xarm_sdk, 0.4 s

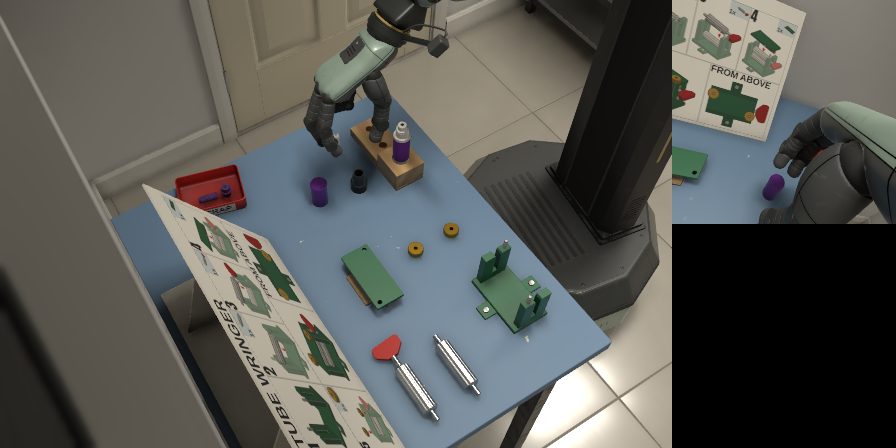R 629 162 148, 3 24 -97, 99 -11 0, 47, tips 20 23 149, 30 89 150, 8 90 150, -13 49 79. Base. Camera 900 868 1036, -17 -53 -83, -93 37 -4
arm.set_servo_cartesian([628.6, 162.1, 148.5, 180.0, -14.1, 83.8])
arm.set_gripper_position(345)
arm.move_thumb(19.6, 23.5, 148.6)
arm.move_index(30.5, 88.6, 150.1)
arm.move_middle(7.8, 89.9, 149.8)
arm.move_ring(-13.4, 48.8, 79.2)
base.move(0.0, 0.0, 0.0)

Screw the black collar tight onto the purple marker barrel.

arm.set_servo_cartesian([642.9, 159.5, 117.9, 179.8, -6.9, 110.4])
arm.set_gripper_position(327)
arm.move_thumb(19.6, 24.1, 148.3)
arm.move_index(30.5, 87.0, 149.6)
arm.move_middle(7.9, 87.9, 149.4)
arm.move_ring(-13.4, 48.8, 80.0)
